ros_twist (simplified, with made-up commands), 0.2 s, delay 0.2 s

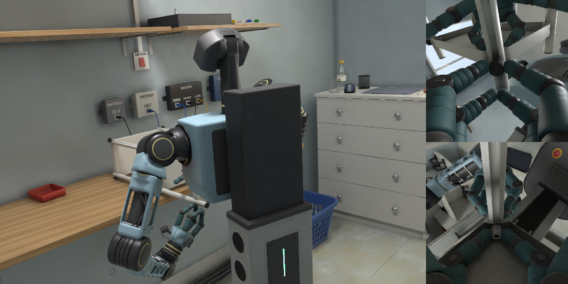R 282 35 836, -52 51 -68, 18 -71 -68, 112, tips 19 -92 115, 19 92 115, -19 12 132, -19 -13 132. L 236 56 799, 10 -71 69, -35 62 70, 13, tips 19 14 131, 19 -15 131, -19 -6 128, -19 7 128. Base. Camera -944 601 1346, 86 -46 -23, -48 -87 -8

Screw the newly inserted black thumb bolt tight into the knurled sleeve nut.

right_twist: {linear: {x: 0.000, y: 0.000, z: 0.000}, angular: {x: 0.00, y: 0.00, z: 0.00}}
right_gripper: {position: 0.112}
right_thumb: {thumb_x: 0.000, thumb_y: 0.000, thumb_z: 0.000}
right_index: {index_x: 0.000, index_y: 0.000, index_z: 0.000}
right_middle: {middle_x: 0.000, middle_y: 0.000, middle_z: 0.000}
right_ring: {ring_x: 0.000, ring_y: 0.000, ring_z: 0.000}
left_twist: {linear: {x: 0.000, y: 0.000, z: 0.000}, angular: {x: 0.00, y: 0.00, z: 0.00}}
left_gripper: {position: 0.027}
left_thumb: {thumb_x: 0.000, thumb_y: 0.017, thumb_z: 0.001}
left_index: {index_x: 0.000, index_y: -0.012, index_z: 0.001}
left_middle: {middle_x: 0.000, middle_y: -0.041, middle_z: 0.013}
left_ring: {ring_x: 0.000, ring_y: 0.034, ring_z: 0.013}
cmd_vel: {linear: {x: 0.000, y: 0.000}, angular: {z: 0.00}}
